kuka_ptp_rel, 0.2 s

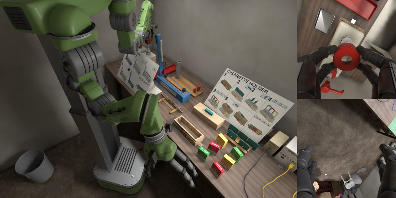R joints 30 -35 89 79 128 138 107, 438 -405 360, 37 -21 -90, 91 -12 40, 126, tips 18 -74 147, 18 74 147, -18 74 147, -18 -74 147. L joints 91 14 55 49 105 165 89, 75 696 286, 0 0 -100, -25 -97 0, 35, tips 19 26 146, 18 -25 146, -18 -24 146, -18 26 146. Torso joints 827. Base. Camera 434 -629 898, -19 70 -69, 97 25 -1

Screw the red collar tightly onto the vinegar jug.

R: PTP_REL {A1 -0.13, A2 -0.07, A3 0.04, A4 0.06, A5 -0.10, A6 0.02, A7 0.06}
L: PTP_REL {A1 0.06, A2 0.14, A3 -4.82, A4 3.75, A5 3.36, A6 -3.58, A7 3.30}
L: GRIP(20.0)
